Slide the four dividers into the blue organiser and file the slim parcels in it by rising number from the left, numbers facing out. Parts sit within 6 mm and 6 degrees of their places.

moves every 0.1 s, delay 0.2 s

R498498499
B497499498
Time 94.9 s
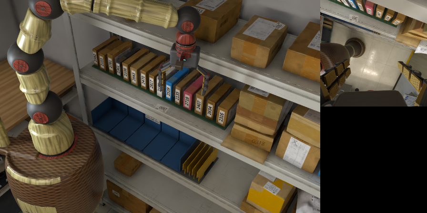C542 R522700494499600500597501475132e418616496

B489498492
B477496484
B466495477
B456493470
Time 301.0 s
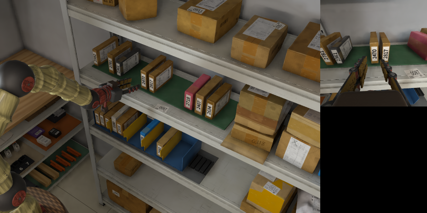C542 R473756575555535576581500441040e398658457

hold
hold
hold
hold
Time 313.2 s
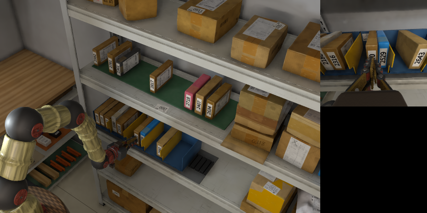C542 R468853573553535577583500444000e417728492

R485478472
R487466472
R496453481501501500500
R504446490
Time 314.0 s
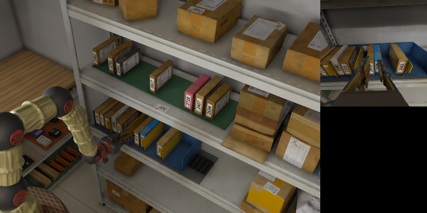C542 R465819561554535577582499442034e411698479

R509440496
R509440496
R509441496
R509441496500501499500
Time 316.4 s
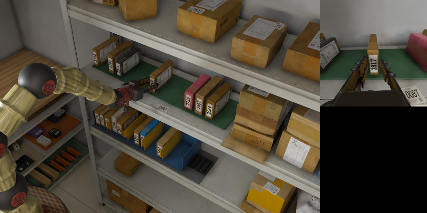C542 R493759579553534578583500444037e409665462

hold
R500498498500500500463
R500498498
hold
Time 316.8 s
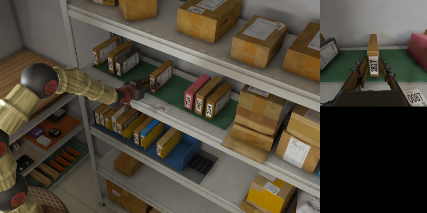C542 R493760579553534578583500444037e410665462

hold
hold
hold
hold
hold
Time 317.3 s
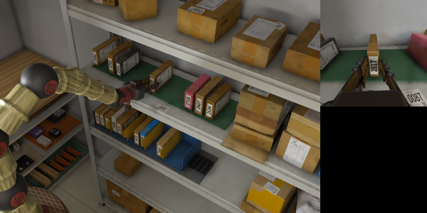C542 R493760580553534578583500444030e410665462

hold
hold
R499498497
R493495488
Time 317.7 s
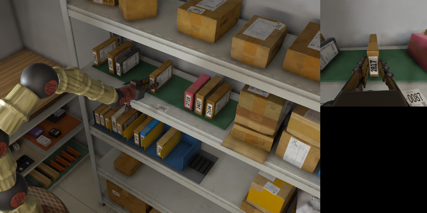C542 R493760580553534578583500444029e410665462

R486492478
R478490465
R472491456
R469493452
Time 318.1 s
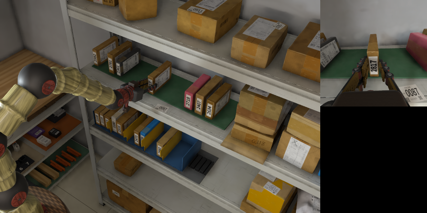C542 R489758574553534578583500444029e405661456

R470494452
R470495452
R470495452
R469495452500501500500
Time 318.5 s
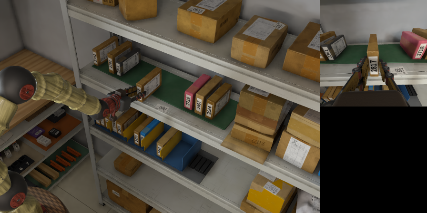C542 R476756554553534578583500444029e395655441

R470499452499501500500
R478510454
R489523458
R504538468
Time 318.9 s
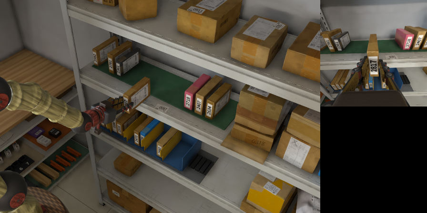C542 R462756534553535577582500443029e384651427

R517546479
R522551484
R523550483
R521549481500501500500
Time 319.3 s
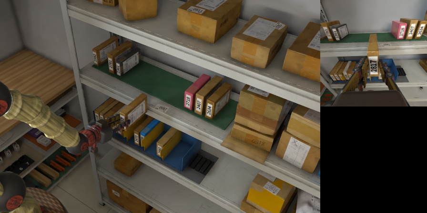C542 R466775522553535578583500444029e395659435

R520547481
R520548482
R521549483
R521550483
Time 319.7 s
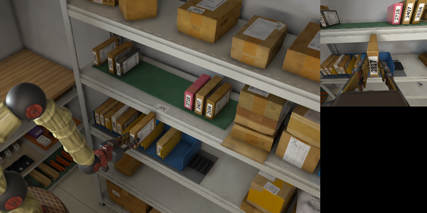C542 R475797515553535577583500444029e412673443

R521549483
R521549483
R521548483
R521549483
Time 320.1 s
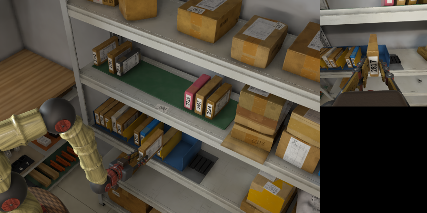C542 R484818509553535578583500444029e429692445

R521549483
R521548485
R521543490
R520528501
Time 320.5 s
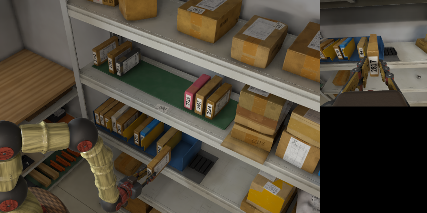C542 R492837503553534578583501444029e443713443

R517512512
R509501512
hold
hold
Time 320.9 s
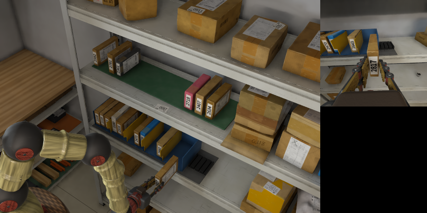C542 R500848505553535577582500443029e447721445

hold
R506499509500499499500
R513500519500498499500
R519500527
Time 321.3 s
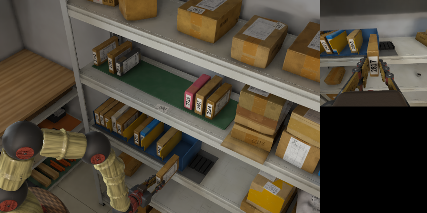C542 R501848506553535577583500444029e447721446

R521501528
R523500529501500500500
R523501528
R524501529
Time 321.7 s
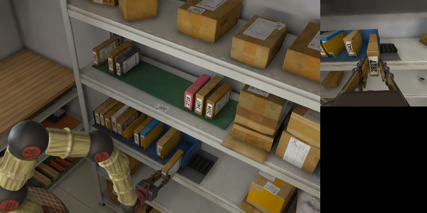C542 R509850516552535578583500445029e449725452

R523501528
R519501525
R513502519500500500510
R506501510500500500506
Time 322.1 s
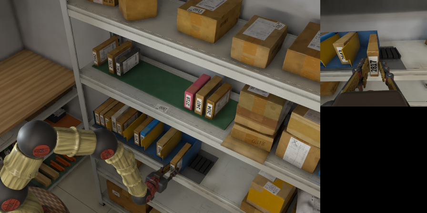C542 R521852530552535578583500445029e451730458

hold
hold
R498498498
R494499492
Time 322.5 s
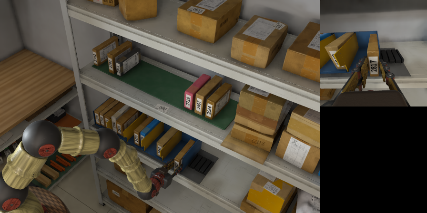C542 R523852533551535578584500445037e452731459

R489499486
R487498483500501500500
R488498485500502500500
R492498492
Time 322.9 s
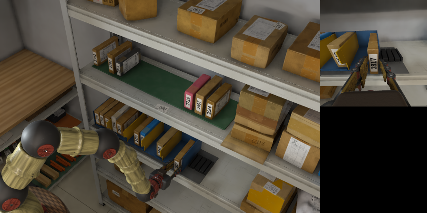C542 R519852528552535578583500445035e451730457

R496499498
hold
R499499500500500500465
hold
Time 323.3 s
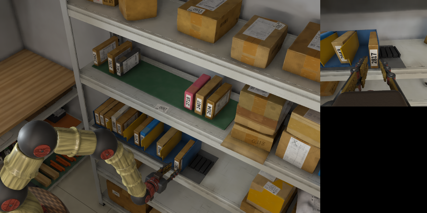C542 R517852526553535577583500444035e451729456

hold
hold
hold
hold
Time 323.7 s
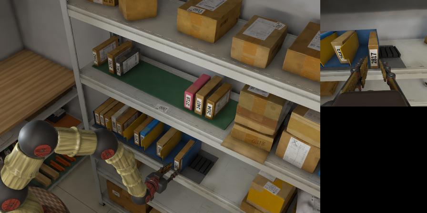C542 R518853526553535577582500443032e451729456

hold
hold
hold
hold
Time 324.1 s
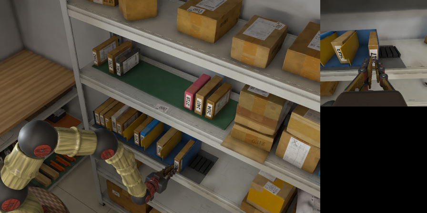C542 R518853526553535577582500443000e451729456

hold
hold
hold
hold
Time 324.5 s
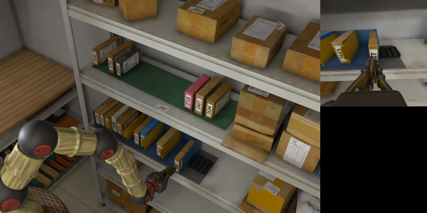C542 R518853526553535577582500443000e451729456

R498497500
R497497501
hold
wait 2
R504499504500500499500
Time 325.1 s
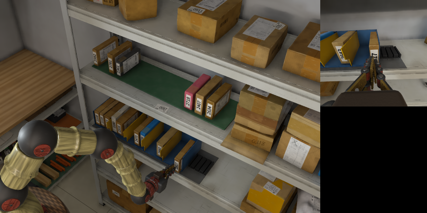C542 R517852526553535577583500443000e450729457

R509500510
R512499517
R512499519
R510497517
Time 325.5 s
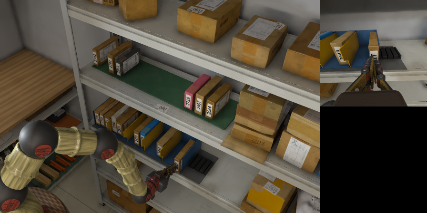C542 R520853529553534577583500444000e451731459

R506498512
R502497506
R499497500
R492496490
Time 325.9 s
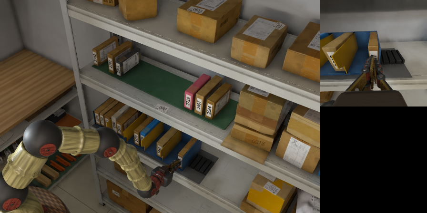C542 R524853536553535577583500444000e452732461

R485493481500500500539
R476486476
R468480478
R463472495
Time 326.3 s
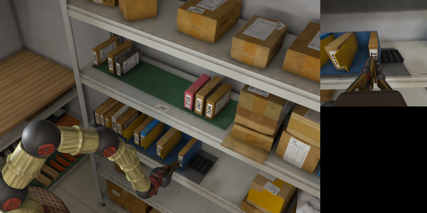C542 R520851530553535577582500443000e450727458

R463467514
R464464525
R463465526500500500500
R464464525
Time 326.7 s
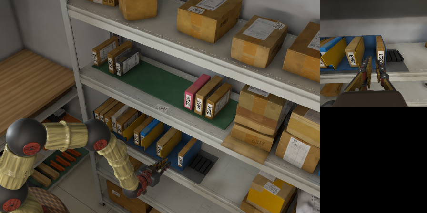C542 R506840530553535577582500443020e440714461

R464464524501500500500
R464464523
R464464523
R464464524501500499500
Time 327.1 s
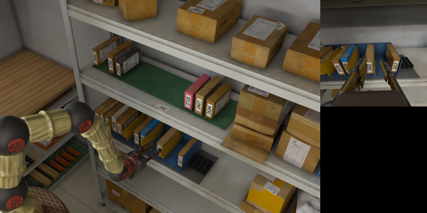C542 R489823542554535577582500443039e427700465

R465464524
R465464524500500500500
R465463524
R465464523
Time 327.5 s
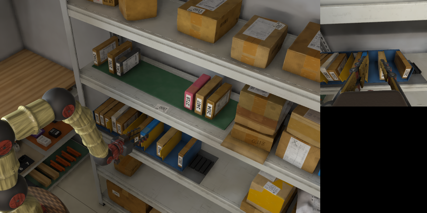C542 R476811551554534577582499442039e413688467

R465465523501500500500
R466464523
R466464523
R466463523
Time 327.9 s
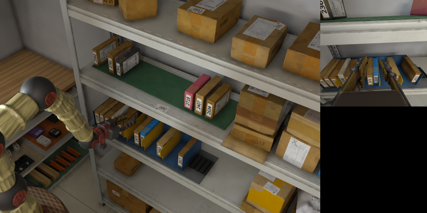C542 R461796562555534576581500442039e400678466

R466464523500500500500
R465465522
R465464523
R465464523
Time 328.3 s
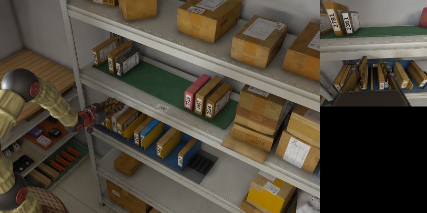C542 R444780573555534576581499441039e390669464

R466463522
R466464522
R468464524501500500500
R478469531
